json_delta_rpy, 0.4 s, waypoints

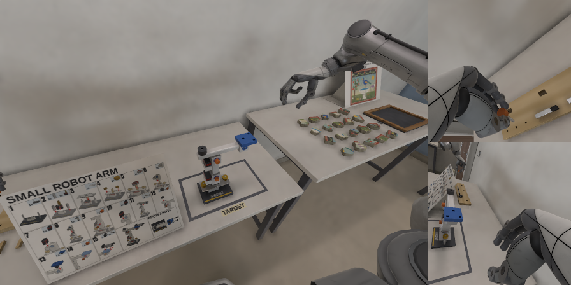R 622 -431 351, -10 25 -96, 50 85 18, 38, tips 14 23 134, 25 78 135, 7 77 136, -11 43 72. L 524 594 209, -11 14 -98, -94 -33 6, 9, tips 16 -37 134, 26 -62 136, 6 -61 135, -11 -46 60. Base. Camera 137 -17 633, 74 -15 -66, -20 -98 0

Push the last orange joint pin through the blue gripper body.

{"right": {"position": {"x": 0.1, "y": -0.4, "z": -0.2}, "grip": 0.36, "thumb": {"thumb_x": 0.0, "thumb_y": -0.2, "thumb_z": 0.0}, "middle": {"middle_x": 0.0, "middle_y": 0.8, "middle_z": 0.0}, "ring": {"ring_x": 0.0, "ring_y": 0.0, "ring_z": -0.8}}, "left": {"position": {"x": 8.0, "y": -130.0, "z": 91.9}, "rotation": {"roll": 6.8, "pitch": 10.9, "yaw": -22.6}, "grip": 0.00, "thumb": {"thumb_x": 0.0, "thumb_y": -13.1, "thumb_z": -4.0}, "index": {"index_x": -1.6, "index_y": 7.5, "index_z": -2.8}, "middle": {"middle_x": -0.3, "middle_y": 6.0, "middle_z": -3.2}, "ring": {"ring_x": 0.0, "ring_y": 0.0, "ring_z": -0.1}}, "base": {"forward": -0.1, "left": 0.0, "turn_left": 0.0}}
